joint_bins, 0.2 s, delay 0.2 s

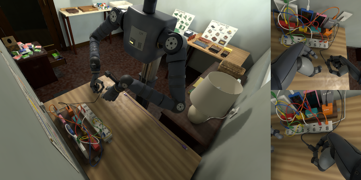R joints 11 48 -52 122 35 -50 95, 362 -65 140, -20 76 -62, 86 -17 -49, 0, tips 18 35 106, 19 54 108, 6 45 62, -10 43 56, -22 42 51. L joints 22 37 -47 126 43 -73 99, 388 17 227, -25 -76 -60, -81 -18 55, 15, tips 15 -26 124, 15 -68 125, 6 -44 74, -10 -40 66, -22 -39 60. Torso joints 885. Base. Camera 708 497 856, -56 -42 -72, -69 71 12

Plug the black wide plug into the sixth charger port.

135 126 126 121 145 134 115 0 128 128 128 128 128 128 128 128 128 128 128 128 128 128 128 124 132 127 128 129 140 118 39 128 128 128 128 128 128 128 128 128 128 128 128 128 128 128 128 128 128 128
